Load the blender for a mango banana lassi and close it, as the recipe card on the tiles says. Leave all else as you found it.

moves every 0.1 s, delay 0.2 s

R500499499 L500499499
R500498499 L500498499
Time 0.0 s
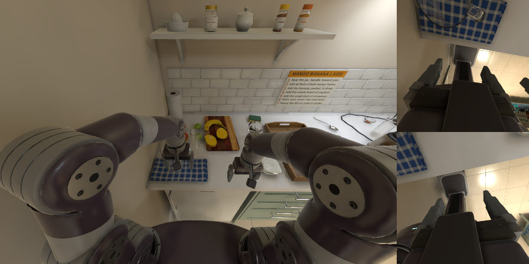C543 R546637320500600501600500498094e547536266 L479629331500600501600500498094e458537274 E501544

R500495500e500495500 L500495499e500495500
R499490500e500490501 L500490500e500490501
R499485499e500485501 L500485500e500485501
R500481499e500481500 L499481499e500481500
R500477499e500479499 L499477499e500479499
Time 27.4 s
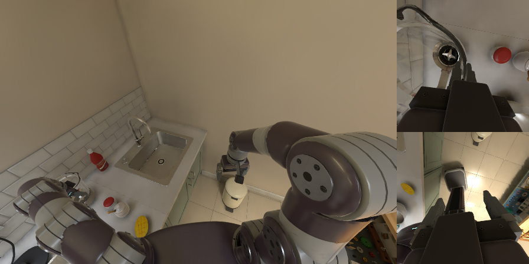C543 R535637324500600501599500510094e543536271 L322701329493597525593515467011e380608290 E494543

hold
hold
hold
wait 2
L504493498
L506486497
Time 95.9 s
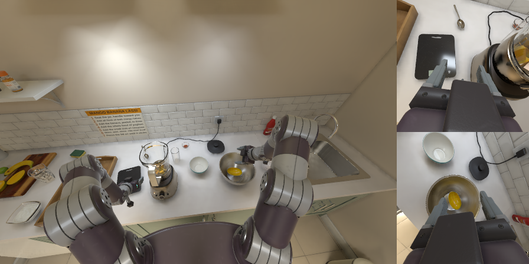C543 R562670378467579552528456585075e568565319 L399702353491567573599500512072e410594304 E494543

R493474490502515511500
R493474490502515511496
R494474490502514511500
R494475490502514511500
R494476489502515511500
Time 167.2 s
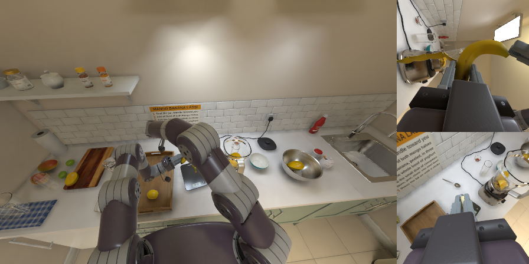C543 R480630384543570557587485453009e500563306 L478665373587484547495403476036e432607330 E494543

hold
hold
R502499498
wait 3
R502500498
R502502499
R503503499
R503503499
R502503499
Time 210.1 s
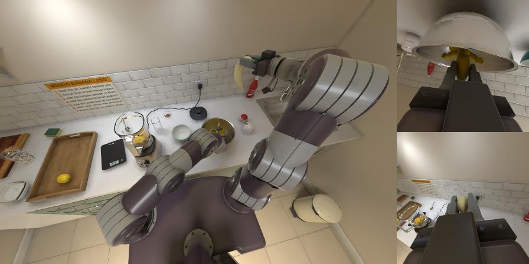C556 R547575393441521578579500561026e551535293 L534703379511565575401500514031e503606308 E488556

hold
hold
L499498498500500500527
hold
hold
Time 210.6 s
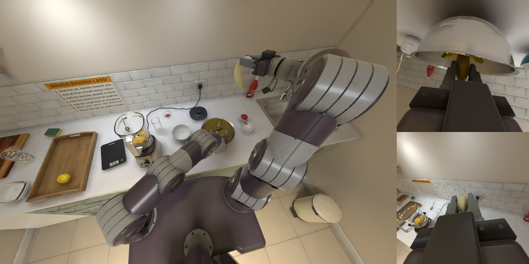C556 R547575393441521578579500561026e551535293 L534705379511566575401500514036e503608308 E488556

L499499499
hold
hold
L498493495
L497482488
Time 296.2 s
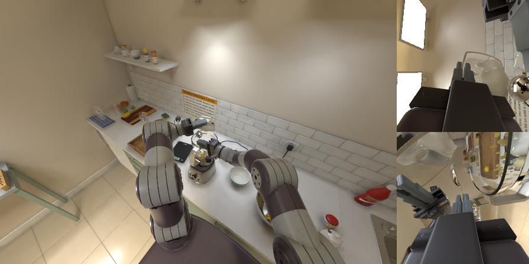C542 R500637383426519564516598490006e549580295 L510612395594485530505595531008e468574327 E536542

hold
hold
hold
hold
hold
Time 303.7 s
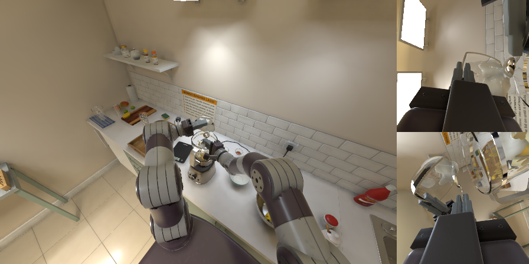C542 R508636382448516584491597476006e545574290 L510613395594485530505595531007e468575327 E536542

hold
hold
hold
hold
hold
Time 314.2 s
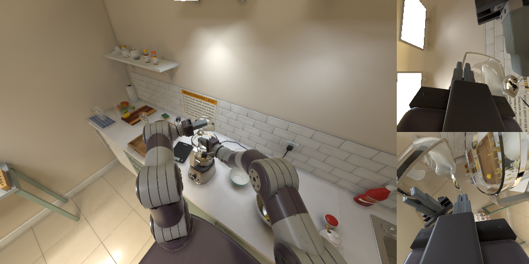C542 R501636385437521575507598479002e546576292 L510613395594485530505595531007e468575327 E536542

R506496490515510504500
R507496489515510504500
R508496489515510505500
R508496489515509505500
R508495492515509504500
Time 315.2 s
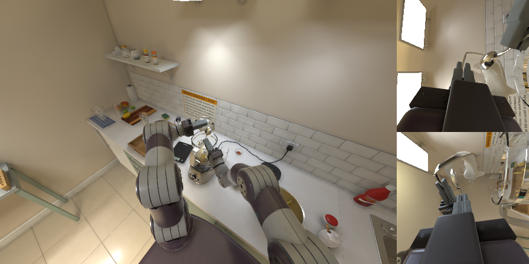C542 R510629383459473587496596528002e541589295 L510613395594485530505595531007e468575327 E536542

R503502508490501502500
R502503504486501503500
R502502502484501504500
R501502501484501504500
R500502500484501504500
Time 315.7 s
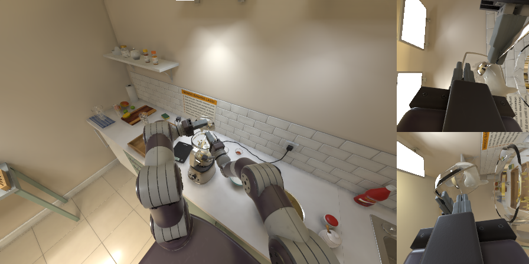C542 R512628391459482589494598518002e543586295 L510612395594484530506595532007e468575327 E536542

R500501498486500503500
R501504494488500503500
R501504492489500503500
R499504491490500502500
R499507490492500501500
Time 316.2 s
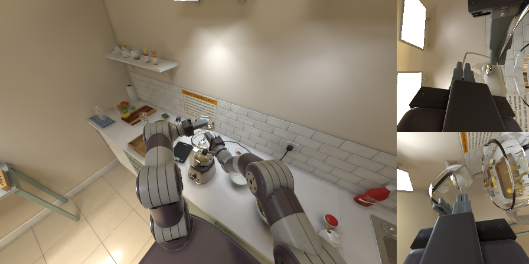C542 R511629391459504591487599490002e544576291 L510613395594485530505595531007e468575327 E536542

R499508489493501501500
R500508489494501501500
R501508489
R500511487499500500500
R498513486502501500500
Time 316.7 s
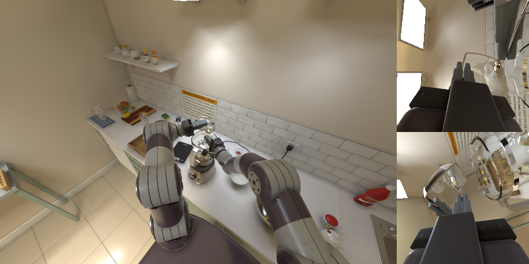C542 R511632387459513590485597480002e544574289 L510613395594485530505595531007e468575327 E536542

R498508490
R499502495
R500499497
hold
hold
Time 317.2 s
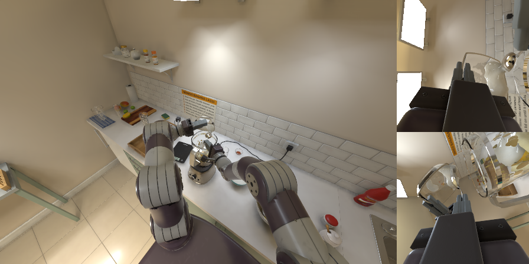C542 R510637383459512591485597481002e542575289 L510613395594485530505595531007e468575327 E536542

hold
hold
hold
hold
hold
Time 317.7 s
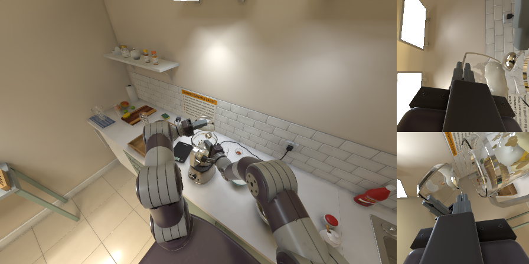C542 R510637382459512591485597481002e542575289 L510613395594485530505595531007e468575327 E536542

hold
hold
hold
hold
hold
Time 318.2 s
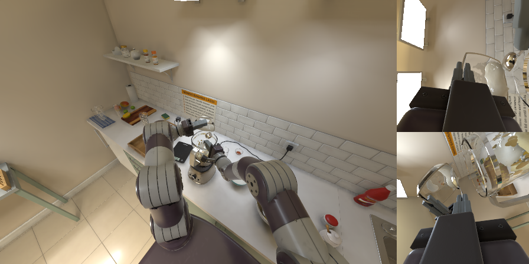C542 R510637382459512591485597481002e542575289 L510613395594485530505595531007e468575327 E536542

hold
hold
hold
hold
hold
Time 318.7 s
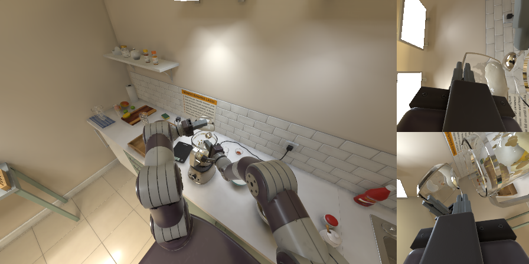C542 R510637382459512591485597481002e542575289 L510613395594485530505595531007e468575327 E536542

hold
R498501496505499499500 L499499493506500498500
R496502494510498499500 L498501489511500497500
R496503494512498499500 L498503487512500497500
R496503494512498499500 L498503488513501497500
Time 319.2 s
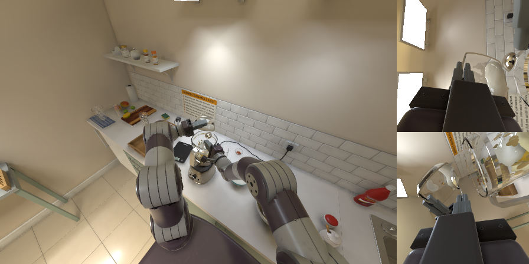C542 R509637382459508591486598485002e542578290 L510613394594482530506593537007e468576328 E536542

R496503494512498499500 L498504488513501497500
R496503493512498499500 L498504488512501497500
R495503493512498500500 L498504488512501497500
R496501494512498500500 L498504490512501497500
R500487503514499498500 L499502493508500498500
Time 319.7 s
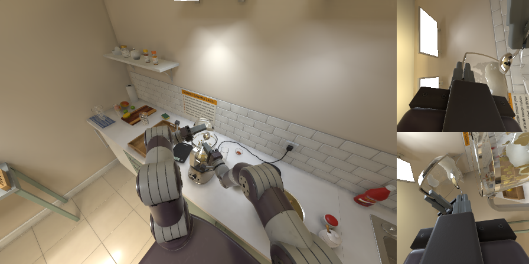C542 R507639380455491589488599505002e541586293 L508616388593472524511583555007e467581329 E536542

R504474513516500497500
R507475521514500497500
R508483523509501498500
R505491515500501500500
R502496504492500502500
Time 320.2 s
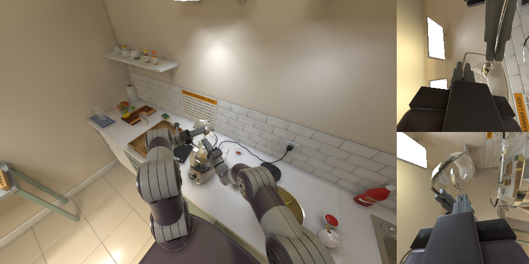C542 R508631387453469583492595532002e543596298 L508617386592467521513576563007e466584330 E536542

R501497499489500503500
R501498498488500503500
R502500498487500503500
R503502498487500503500
R503504497488500502500
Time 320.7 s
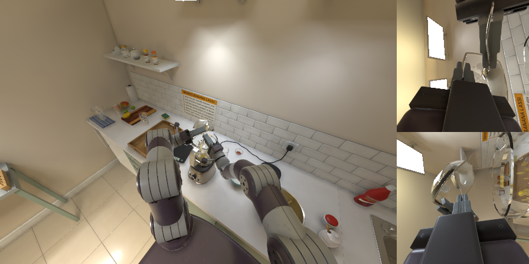C542 R509630389454479586489598518002e543590296 L508617386592467521513576564007e466584330 E536542

R502506495489500502500
R501507494491501502500
R501509493492501502500
R500510493494501501500
R499512493496500501500
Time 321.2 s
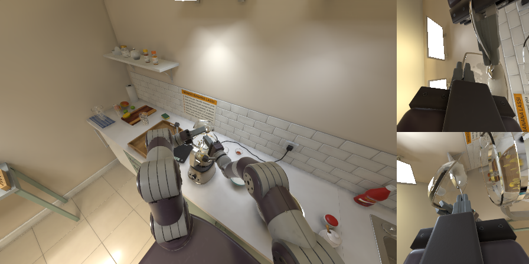C542 R509633387453494588485599499002e544583293 L508617386592467521513576563007e466584330 E536542

R499515493499500500500
R498517492502500499500
R491510491507499497500
R484502489511498495500
R482498488512498494500
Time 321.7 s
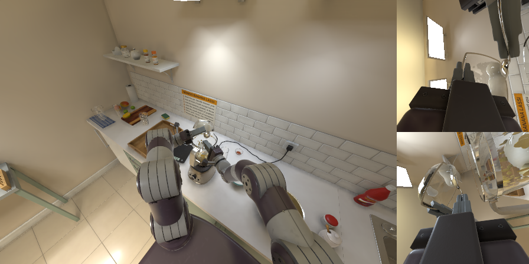C542 R508640384454497588485599495002e543586294 L508617386592467521513576563007e466584330 E536542

R483496489511497494500
R492490496510496495500
R502485504509496495500
R507483507509497495500
R508483508509496495500
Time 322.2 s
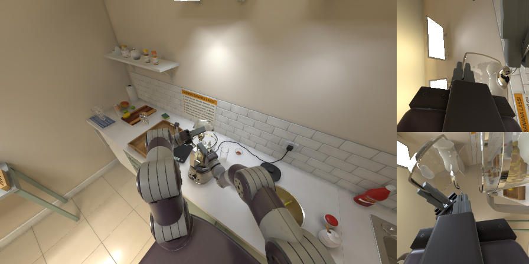C542 R501639381448484584494599515002e540591295 L508617386592467521513576563007e467584330 E536542

R508484516509495495500
R508488521506494494500
R508494515498497496500
R506499506489501500500
R499502499486504504500
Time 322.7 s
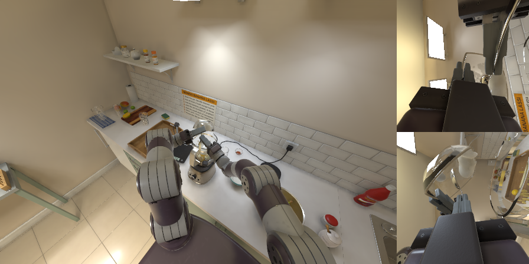C542 R504631390439479576503596529002e547593298 L508617386592467521513576563007e466584330 E536542

R493503497487507507500
R491504496489507508500
R492506495491506508500
R495507495492504506500
R497508494492501502500
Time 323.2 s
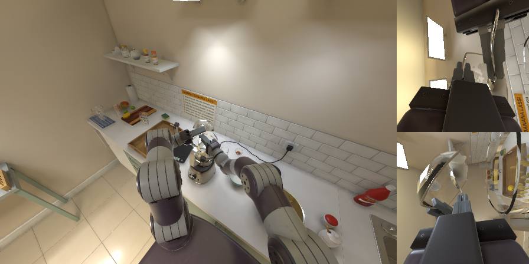C542 R503633390447490584494600508002e542588296 L508617386592467521513576563007e466584330 E536542

R499507492490498499500
R501507491490496496500
R502513491498497496500
R501518492507498497500
R500513495507499499500
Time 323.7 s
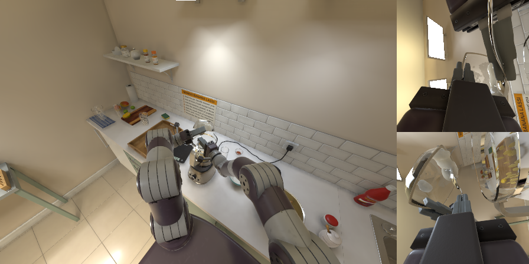C542 R501637387447503585494600493002e542584293 L508617386592467521513576563007e466584330 E536542

R500505497503500500500
hold
R500498497
hold
hold
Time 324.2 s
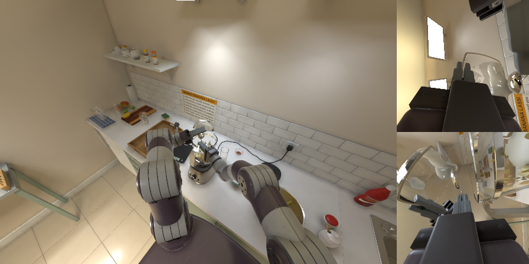C542 R501643386446498584496600500002e542590295 L508617386592467521513576563007e466584330 E536542

hold
hold
hold
hold
hold
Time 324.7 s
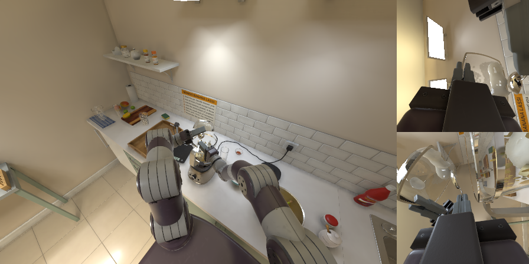C542 R501642386446498584496600500002e541589296 L508617386592467521513576563007e466584330 E536542

hold
hold
hold
hold
hold
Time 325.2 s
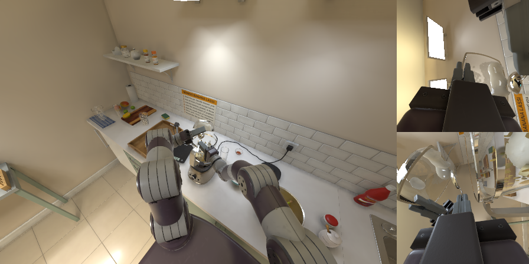C542 R501642386446498584496600500002e541589296 L508617386592467521513576563007e466584330 E536542

hold
hold
hold
hold
hold
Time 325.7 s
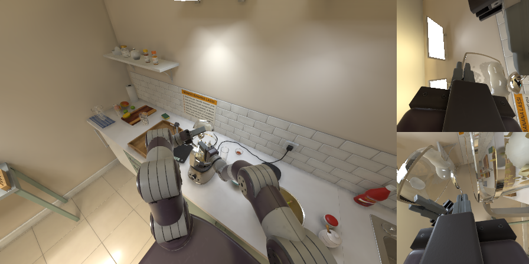C542 R501642386446498584496600500002e541589296 L508617386592467521513576563007e466584330 E536542

hold
R505493488505502502500
R510486482511504503500
R509477493514502502500
R507471509514500499500
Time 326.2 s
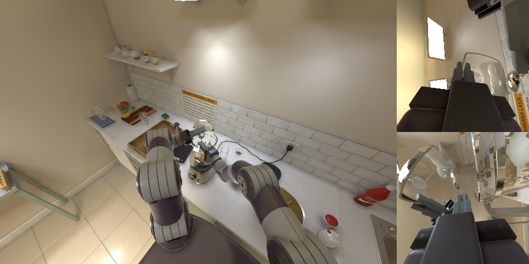C542 R502642384447495585495600503002e541589295 L508617386592467521513576563007e466584330 E536542

R509476519507497496500
R510485521499496496500
R506496513491500501500
R500502503487504506500
R497504496488504505500
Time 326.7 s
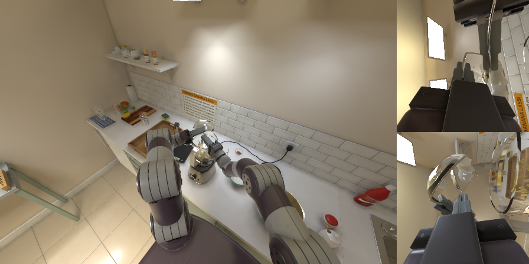C542 R507631390445485582497599516002e545588296 L508617386592467521513576563007e466584330 E536542

R498507493489502503500
R499509493490501502500
R500510494490501501500
R500511494492501501500
R500514493
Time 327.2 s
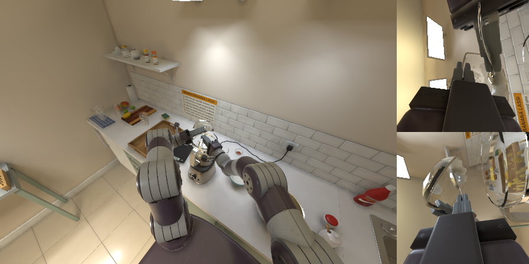C542 R506633389449496586491600499002e544583294 L508617387592467521513576563007e467584330 E536542

R499517493499501500500
R499518492501501500500
R503510489505502501500
R507499485509502501500
R509495484509502501500
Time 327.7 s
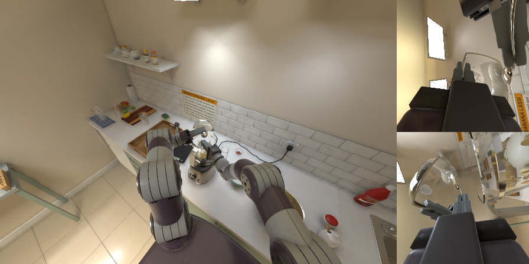C542 R505641386450499587490599496002e543587294 L508617386592467521513576563007e466584330 E536542

R509492487510503502500
R507482498513502500500
R505473511514501498500
R504476519507500499500
R504485520499500501500
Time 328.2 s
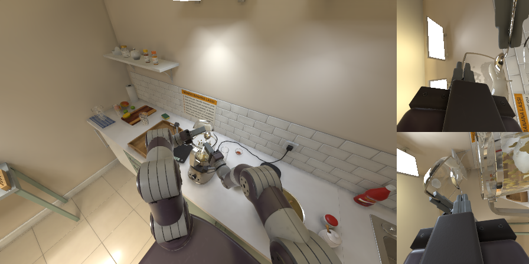C542 R509635382454480586490598517002e544590295 L508617386592467521513576563007e466584330 E536542

R504494511491500502500
R505501501487500503500
R504504496487500503500
R502507495488501502500
R503509495489501502500
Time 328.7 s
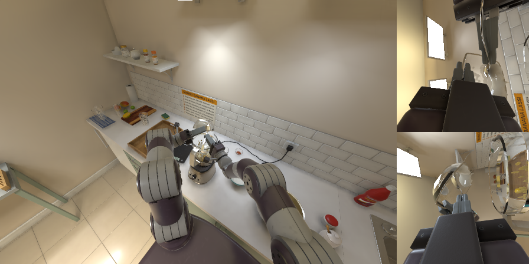C542 R511631388453486587487599509002e545585294 L508617386592467521513576563007e466584330 E536542

R504510494491501502500
R503512493493502502500
R501515493495502501500
R502518493499501500500
R503518493501501500500
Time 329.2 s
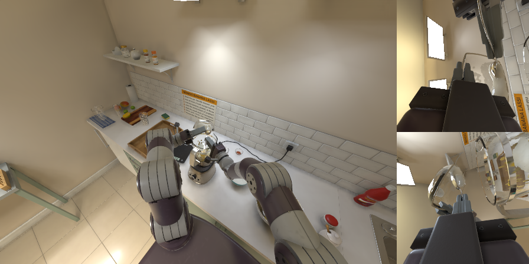C542 R511635386453496588485599497002e546583293 L508617386592467521513576563007e466585330 E536542

R503511495
R500504496
hold
hold
hold
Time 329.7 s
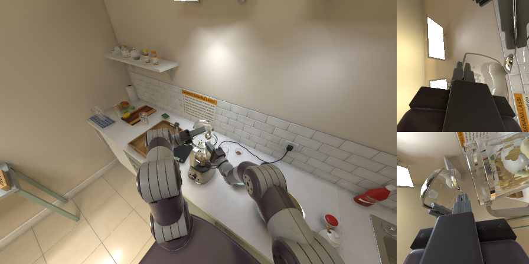C542 R512642384454496589485599497002e545588295 L508617386592467521513576563007e466584330 E536542

hold
hold
hold
hold
hold
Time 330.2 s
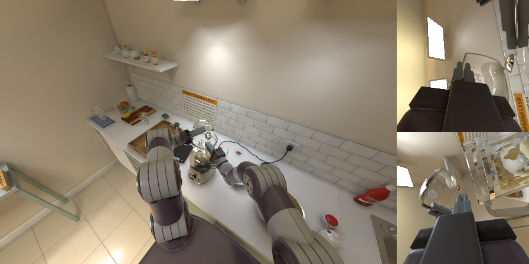C542 R512642384454496588485599497002e545588295 L508617386592467521513576563007e466584330 E536542

hold
hold
hold
hold
hold
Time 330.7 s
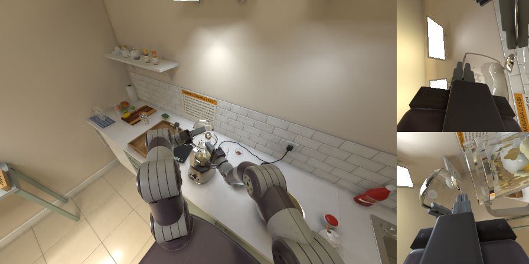C542 R512642384454496588485599497002e545588295 L508617386592467521513576563007e466584330 E536542

hold
hold
hold
hold
hold
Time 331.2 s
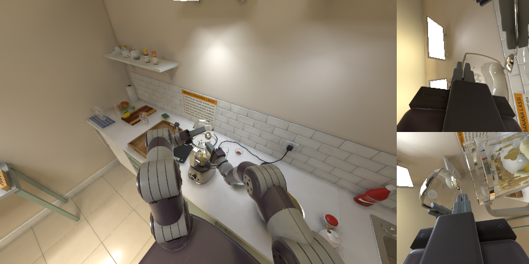C542 R512642384454496588485599497002e545588295 L508617386592467521513576563007e466584330 E536542

hold
R490496495503498495500
R479494493506495490500
R474493492506494488500
R476492493507495489500
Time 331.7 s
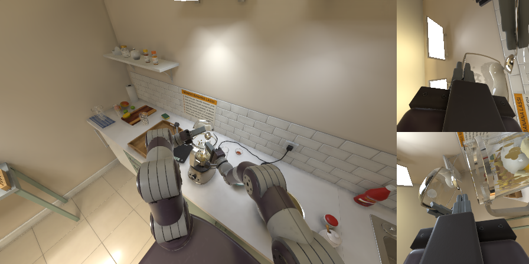C542 R510642384452496588488599498002e544587294 L508617386592467521513576563007e466584330 E536542

R488482503510496493500
R501473514513496496500
R509478519510495496500
R511489520505495495500
R505499512496498497500
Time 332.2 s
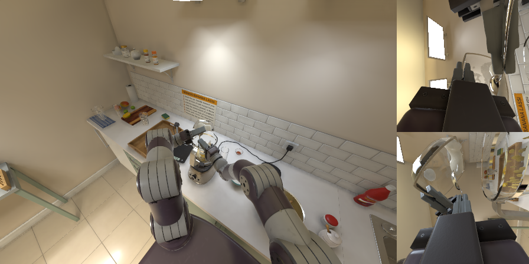C542 R502634385444490582504599515002e543587295 L508617386592467521513576563007e467584330 E536542

R498504503489502500500
R494505497488505503500
R493506494489507505500
R493509494490505504500
R494510495490502502500
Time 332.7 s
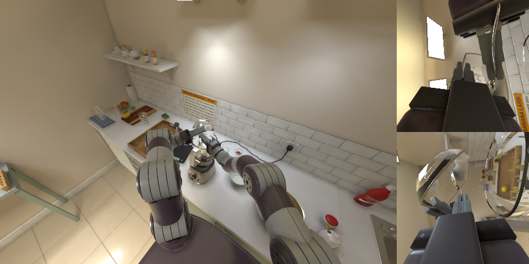C542 R502633391443496582506599509002e544586295 L507617386592467521513576563007e466584330 E536542

R498509494489500498500
R502509493488497495500 L502498496501501500500
R504512493493495494500
R505515492500494494500
R506509491505500500500
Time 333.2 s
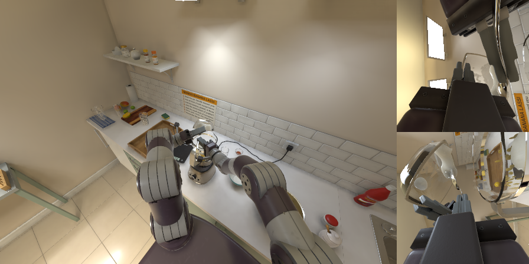C542 R501638387444512582507599491002e543582293 L508617386592467520513576564007e466584330 E536542

R507500490507506508500
R506496489507509511500 L500498498
R506494488508509511500
R507494488508510511500
R507493490508509510500
